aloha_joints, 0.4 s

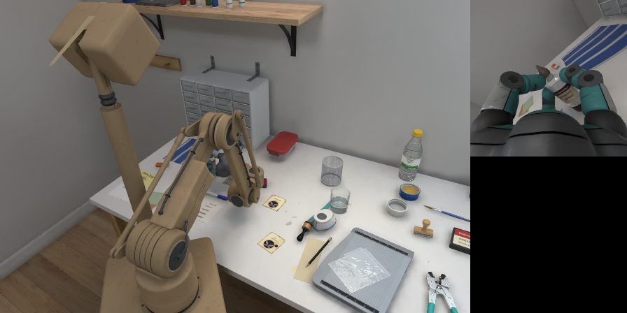R joints -50 65 162 94 80 72, 231 576 105, -64 76 6, 18 23 -96, 23, tips 0 -16 112, 25 15 119, -17 10 115. Torso joints 14. Camera 148 -618 917, 12 82 -56, 98 -20 -8
[-0.877, 1.139, 2.833, 1.634, 1.397, 1.265, 0.17, 0.000, -0.016, 0.112, 0.025, 0.015, 0.119, -0.017, 0.010, 0.115, 0.014]

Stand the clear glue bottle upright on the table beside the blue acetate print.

[-0.878, 1.167, 2.847, 1.637, 1.390, 1.267, 0.06, 0.000, -0.017, 0.113, 0.006, 0.004, 0.105, -0.008, 0.005, 0.107, 0.014]
